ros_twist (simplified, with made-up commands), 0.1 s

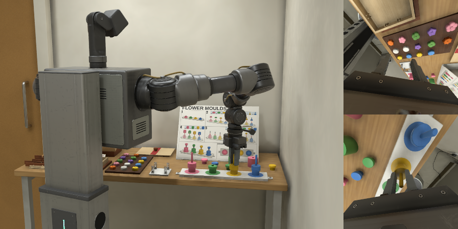R 504 -389 69, 0 0 -100, -59 -81 0, 24. L 408 192 144, -14 -42 -90, 95 -31 0, 54. Base. Camera -1122 -853 574, 89 42 -17, 43 -90 -1

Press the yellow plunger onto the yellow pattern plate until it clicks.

right_twist: {linear: {x: 0.000, y: 0.000, z: 0.120}, angular: {x: 0.00, y: 0.00, z: 0.00}}
right_gripper: {position: 0.024}
left_twist: {linear: {x: 0.000, y: 0.000, z: 0.000}, angular: {x: 0.00, y: 0.00, z: 0.00}}
left_gripper: {position: 0.054}
cmd_vel: {linear: {x: 0.000, y: 0.000}, angular: {z: 0.00}}
